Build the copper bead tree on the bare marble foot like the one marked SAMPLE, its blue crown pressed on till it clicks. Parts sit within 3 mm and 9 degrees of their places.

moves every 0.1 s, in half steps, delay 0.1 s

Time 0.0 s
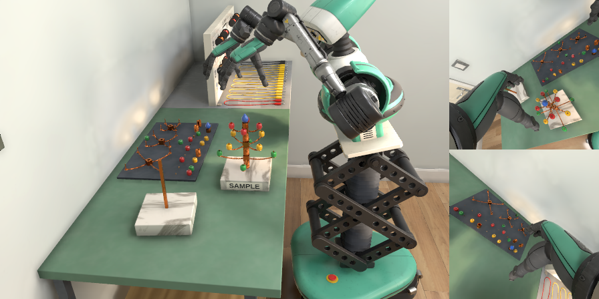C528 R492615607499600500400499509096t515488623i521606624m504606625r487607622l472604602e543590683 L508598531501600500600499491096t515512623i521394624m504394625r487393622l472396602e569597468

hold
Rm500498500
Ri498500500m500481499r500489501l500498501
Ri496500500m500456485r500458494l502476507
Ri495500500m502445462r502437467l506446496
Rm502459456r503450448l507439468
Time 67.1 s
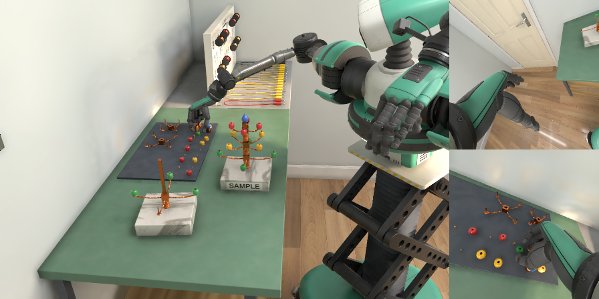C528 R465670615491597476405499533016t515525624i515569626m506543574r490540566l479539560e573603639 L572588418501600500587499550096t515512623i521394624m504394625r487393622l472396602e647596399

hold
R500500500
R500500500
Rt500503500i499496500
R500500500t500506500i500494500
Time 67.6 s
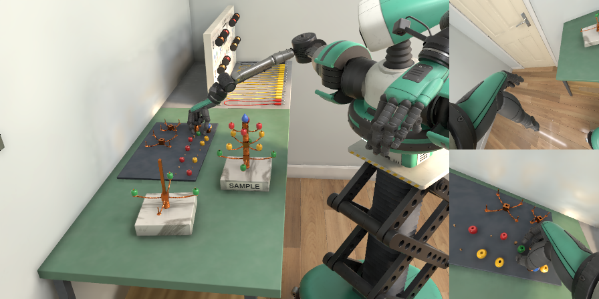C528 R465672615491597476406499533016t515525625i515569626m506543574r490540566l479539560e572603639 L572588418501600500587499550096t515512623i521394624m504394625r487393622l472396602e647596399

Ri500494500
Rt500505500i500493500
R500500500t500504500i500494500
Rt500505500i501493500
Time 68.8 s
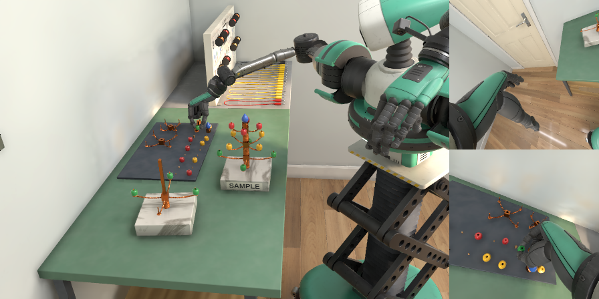C528 R465664611490597476406499534004t515532624i516559625m506544569r490540561l479540555e574604640 L572588418501600500587499550096t515512623i521394624m504394625r487393622l472396602e648596399

R501466402500508500500e462504492
R500476392500510500500m500500497r500501497l500501498e454508490
R500478392500510500500e439506484
R502480391500510500500m500500497l500501498
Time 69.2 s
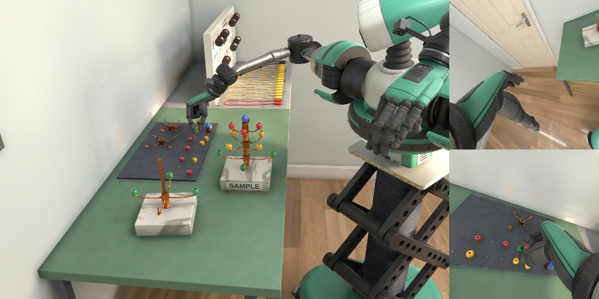C528 R466657590489597477409499541004t515532624i516559625m506544566r490541558l478541553e567604638 L572588418501600500587499550096t515512623i521394624m504394625r487393622l472396602e647596399

R502478391500510500500
R503480393499510498500m500501498r500501499l500501499
R500478392500508500500
R500480392500508500500
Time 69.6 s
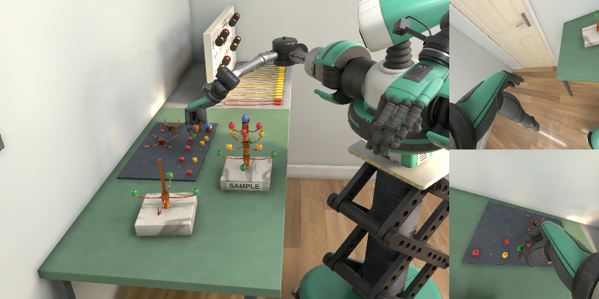C528 R466652566487597478412499548005t515532624i516559625m506544564r490541557l478542551e551604633 L572588418501600500587499550096t515512623i521394624m504394625r487393622l472396602e647596399

R500480392499510498500t502512496r499501499
R501480394500510500500
R503480393500510500500e419492419
R502480391500510500500
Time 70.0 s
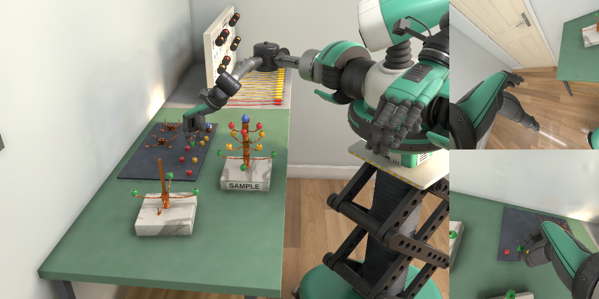C528 R466648546486597479415499553005t515532624i516559626m506545563r490542556l478542551e533604619 L572588418501600500587499550096t515512623i521394624m504394625r487393622l472396602e647596399

R500476392500510500500
R502478391500510500500
R503480393500510500500
R501480394500510500500
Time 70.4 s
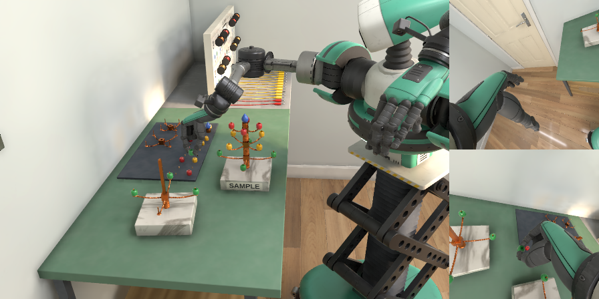C528 R467643519484597480420499560005t515532624i516559626m506545563r489542556l478542551e518602599 L572588418501600500587499550096t515512623i521394624m504394625r487393622l472396602e647596399

R500478392500508500500
R500478392500508500500
R496480393500510500500
R484482394500510500500
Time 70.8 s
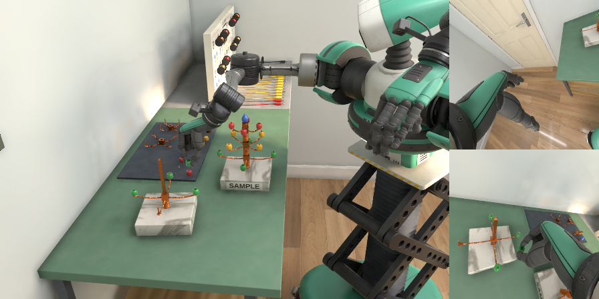C528 R467638496483597482425500566005t515532624i516559626m506545563r489542556l478542551e511600574 L572588418501600500587499550096t515512623i521394624m504394625r487393622l472396602e647596399

R471486398499510502500
R453494409499508502500
R440502421498508501500
R444520441498508501500
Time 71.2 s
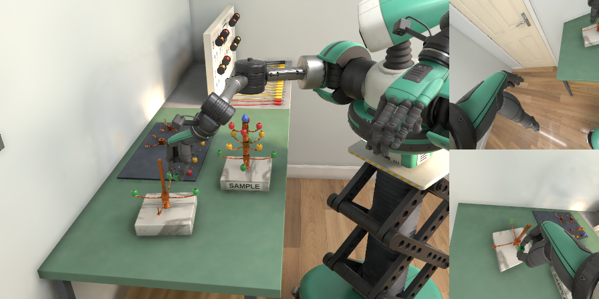C528 R459636475482597483430500571005t515532624i516559626m506545563r489542556l478542551e513598548 L572588418501600500587499550096t515512623i521394624m504394625r487393622l472396602e647596399

R457540458499508502500
R475548478
R490542493501502502500
R497526503
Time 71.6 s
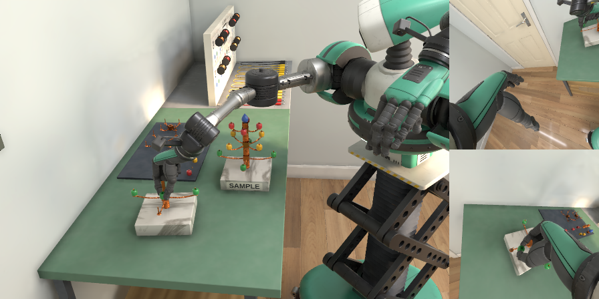C528 R452644467481597484434500575005t515532624i516559626m506545563r489542556l478542551e521601530 L572588418501600500587499550096t515512623i521394624m504394625r487393622l472396602e647596399

R499510502
hold
hold
hold
R492500494
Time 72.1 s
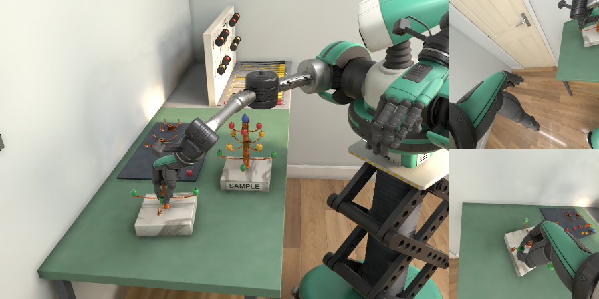C528 R451647467481597484434499575005t515532624i516559626m506545563r489542556l478542551e521602529 L572588418501600500587499550096t515512623i521394624m504394625r487393622l472396602e647596399

R483500490
R482500488
R487500491
hold
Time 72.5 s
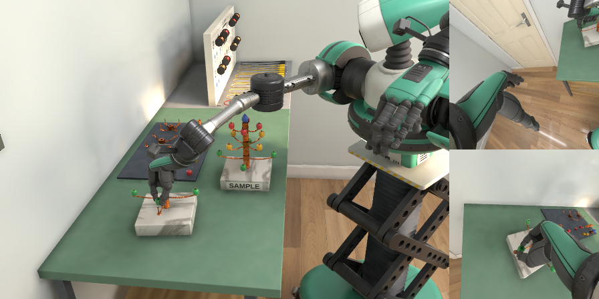C528 R449647465481597484434499575005t515532624i516559626m506545563r489542556l478542551e525602523 L572588418501600500587499550096t515512623i521394624m504394625r487393622l472396602e647596399

R498502501
R499506502
R500508500
R500506500
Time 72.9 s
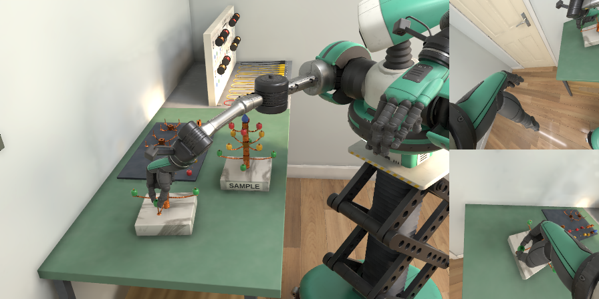C528 R448647465481597484434499575005t515532624i516559626m506545563r489542556l478542551e527603521 L572588418501600500587499550096t515512623i521394624m504394625r487393622l472396602e647596399

R502506499
R500508500
R500508500
hold
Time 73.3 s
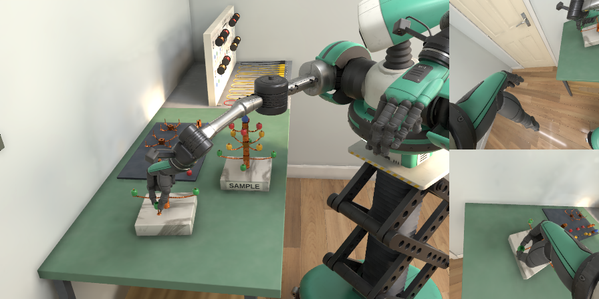C528 R448649465481597484434499575005t515532624i516559626m506545563r489542556l478542551e527604521 L572588418501600500587499550096t515512623i521394624m504394625r487393622l472396602e647596399

R501500502
R501500502
hold
hold
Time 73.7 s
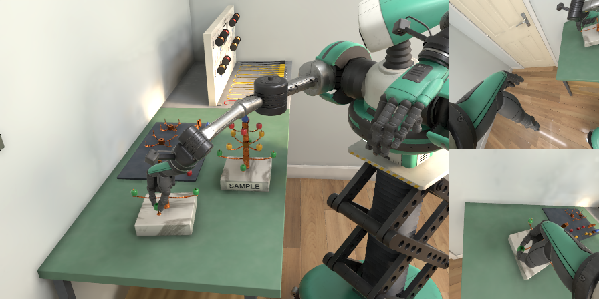C528 R448650465481597484434499575005t515532624i516559626m506545563r489542556l478542551e526604522 L572588418501600500587499550096t515512623i521394624m504394625r487393622l472396602e647596399

hold
R502504499
R504510499
R502514499
R500510500
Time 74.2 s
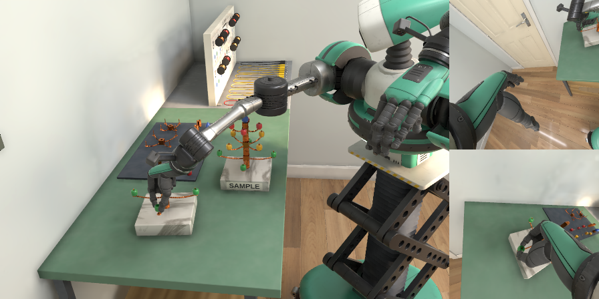C528 R448651465481597484434499575005t515532624i516559626m506545563r489542556l478542551e526604522 L572588418501600500587499550096t515512623i521394624m504394625r487393622l472396602e647596399

R500506500
hold
hold
hold
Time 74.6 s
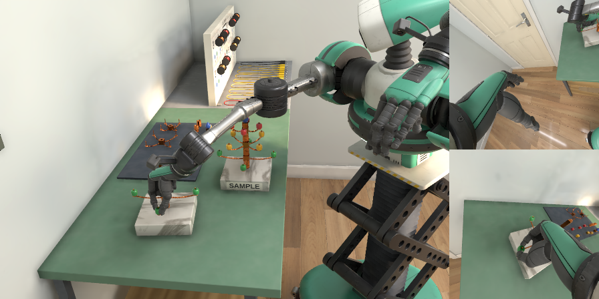C528 R448653465481597484434499575005t515532624i516559626m506545563r489542556l478542551e526605521 L572588418501600500587499550096t515512623i521394624m504394625r487393622l472396602e647596399

R502498501
R504498501t500512497r500501500
hold
hold
hold
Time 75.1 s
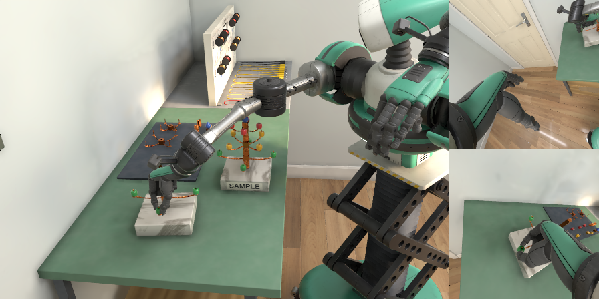C528 R449653465481597484434499575005t515532624i516559626m506545563r490543556l478542551e526605522 L572588418501600500587499550096t515512623i521394624m504394625r487393622l472396602e647596399

hold
Rt501509497i501491497
Rt500503499i500497499
Rt500499500i500501500
Rt500499500i500501500
Rt500498500i500502500
Rt500498500i500502500
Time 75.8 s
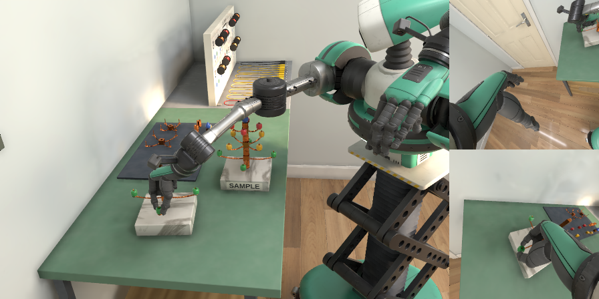C528 R449653465481597484434499575007t514530624i516561626m506545563r490543556l478542551e526605522 L572588418501600500587499550096t515512623i521394624m504394625r487393622l472396602e647596399

Rt500495500i499506500m500500502r500499501l500499501
Ri499507500m500499505r500500503l500500503
Rt501496500m500499504r500499504l500499504
Rm500498505r500497504l501498506
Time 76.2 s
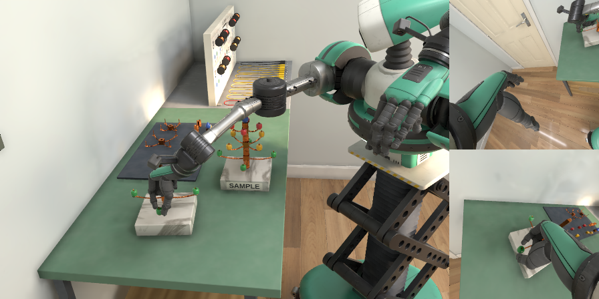C528 R449653465481597484434499575014t514526624i515566626m506544565r490542557l478541552e526605522 L572588418501600500587499550096t515512623i521394624m504394625r487393622l472396602e647596399

Rt501500500m500498504r500498505
Rm500499504r500499505l501500502
R502496499l500500502
R505480503m500501502
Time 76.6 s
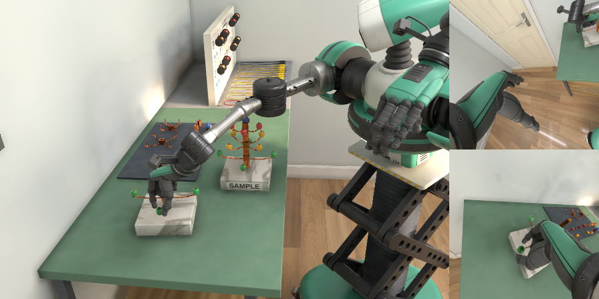C528 R449653465481597484434499575016t515525624i515569626m506542571r490540563l478540558e526605522 L572588418501600500587499550096t515512623i521394624m504394625r487393622l472396602e647596399

R506460507r500500501
R507434509498500501500m500501502r500500501l501499501
R509416510498498501500
R520408517497494503500
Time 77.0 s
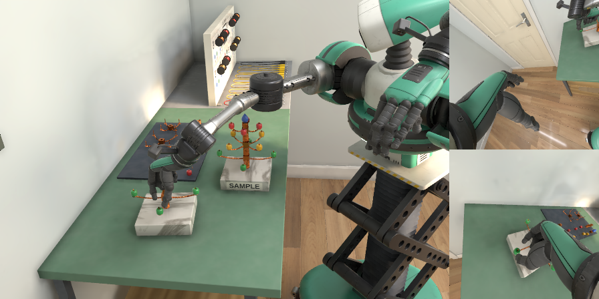C528 R449647465481597484434499575016t515525624i515569626m507543573r490540565l478539559e523601526 L572588418501600500587499550096t515512623i521394624m504394625r487393622l472396602e647596399

R529414529497494503500
R543442548498496501500
R557474561498496501500
R557498577499494502500
